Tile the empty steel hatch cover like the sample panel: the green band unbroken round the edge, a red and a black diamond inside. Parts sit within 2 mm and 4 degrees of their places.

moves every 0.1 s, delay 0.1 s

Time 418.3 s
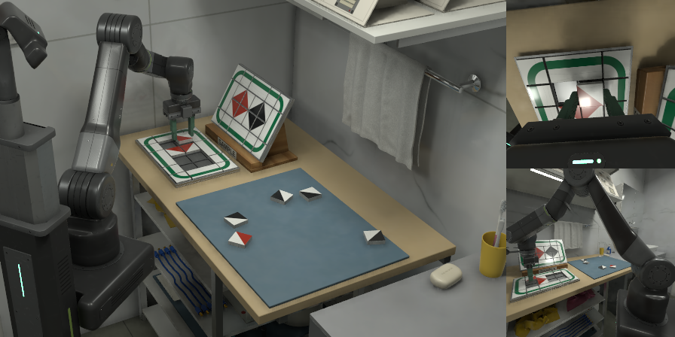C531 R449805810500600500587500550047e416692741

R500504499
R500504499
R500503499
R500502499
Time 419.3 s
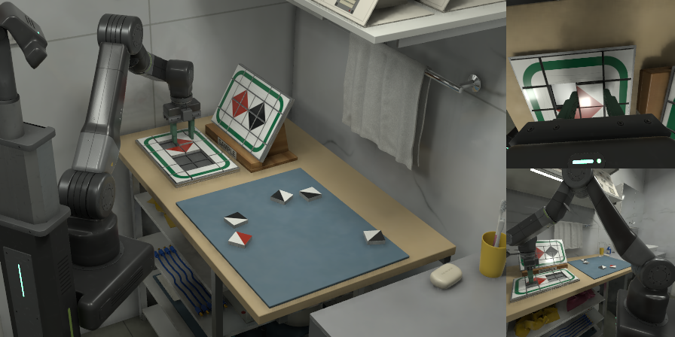C531 R449807810500600500587500550050e416693742

hold
hold
R500498499
R500491499
R501484497
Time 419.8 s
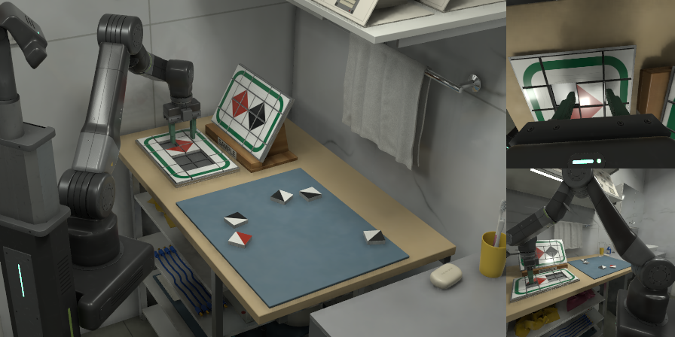C531 R449807809500600500587500550058e416692742

R505481485500503500500
R509483472500505500500
R513486459500508500500
R516489451500509500500
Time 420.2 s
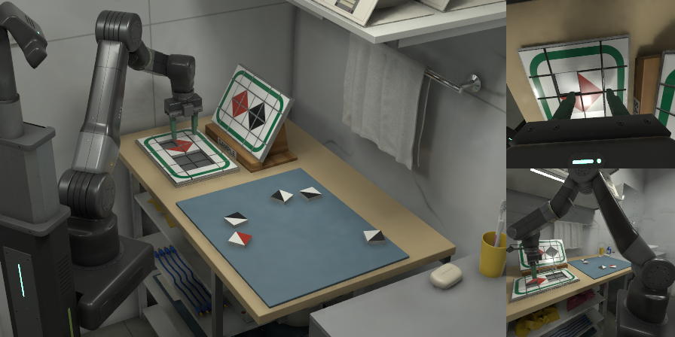C531 R452799802500600500589500545058e417686733

R517491447500510500500
R518493447499510500500
R518494447499510500500
R517496448500510500500
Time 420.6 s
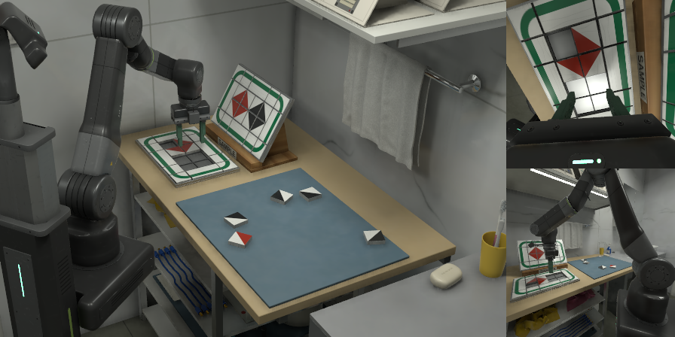C531 R458796782500600500594500533058e419680722

R517496447500510500500
R517497447499510500500
R517497447499510500500
R517498447499510499500
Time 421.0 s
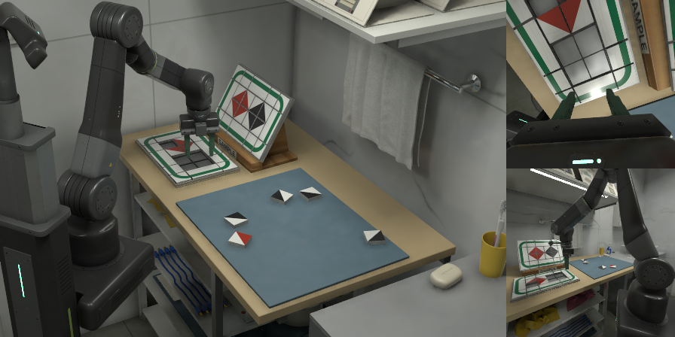C531 R467795760500600500598500519058e420674709

R518498447500510499500
R518499447500510500500
R517500448499510500500
R517500448499510500500
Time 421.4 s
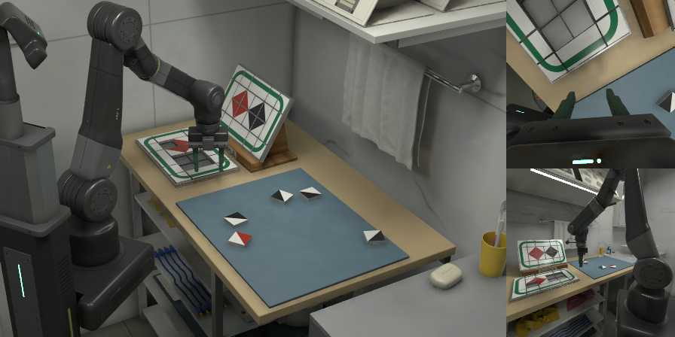C531 R476795735500600501600500502058e422671696

R518500448499510499500
R518501447499510499500
R517501447499510500500
R517502447499510500500
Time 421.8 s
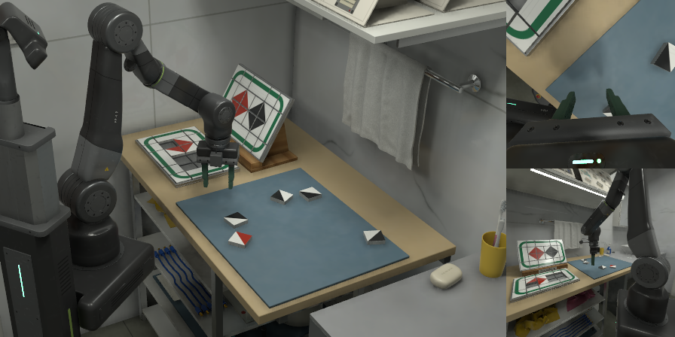C531 R483795716500600500599500489058e423670690

R518503448499510499500
R518504449499510499500
R517506450500510500500
R517507452500509500500
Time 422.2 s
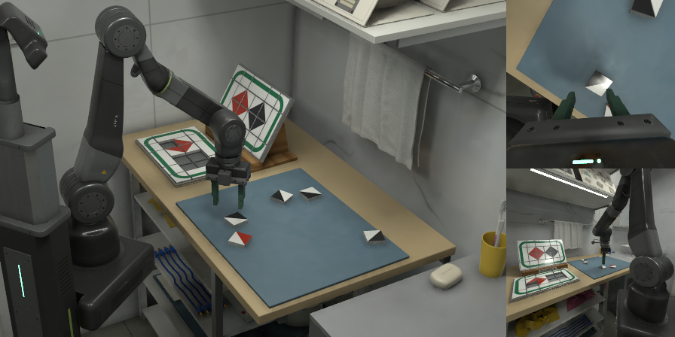C531 R491796693500600500597500474058e428670684

R515508459499508500500
R511509467499506500500
R508509478499504499500
R504509487499502499500
